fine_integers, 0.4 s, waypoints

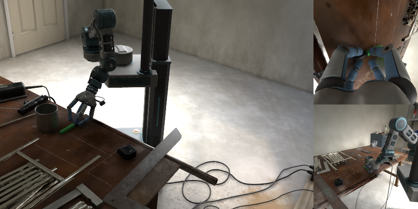R 318 428 28, 47 49 -73, 87 -12 48, 31, tips 0 -24 157, 25 0 157, 0 26 156, -26 0 156. Camera 235 1926 1002, -18 -84 -50, -98 17 7
31803,42834,2798,-20561,-20747,-11428,3110,0,-2447,15706,2535,0,15678,0,2563,15649,-2574,0,15637

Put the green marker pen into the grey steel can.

31814,42851,2536,-20561,-20753,-11420,2201,0,-1943,15587,1642,0,15475,0,1713,15462,-2068,0,15508
